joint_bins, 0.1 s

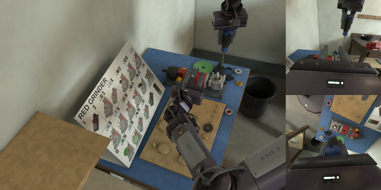R joints 125 48 -123 127 -75 12 -132, 387 -209 275, 3 -6 -100, 90 44 0, 32. L joints 52 42 -92 91 2 42 -129, 450 -55 216, 0 -100 0, -100 0 -1, 35. Torso joints 849. Base. Camera 268 607 898, 36 -55 -75, -90 -43 -12

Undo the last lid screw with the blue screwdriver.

122 116 133 115 128 132 148 1 128 128 128 128 128 128 127 55 128 128 128 128
